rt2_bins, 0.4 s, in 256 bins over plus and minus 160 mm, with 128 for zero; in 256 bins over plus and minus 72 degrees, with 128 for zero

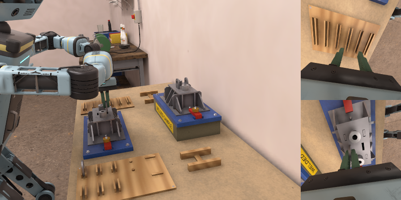R 449 -4 134, 0 0 -100, -100 0 0, 6. L 427 381 130, 0 -1 -100, -100 -1 0, 43. Base. Camera 413 -1138 536, 20 92 -33, 97 -24 -7

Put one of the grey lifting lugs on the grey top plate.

0 127 129 125 128 128 128 254 128 128 128 128 128 128 155 128 128 128
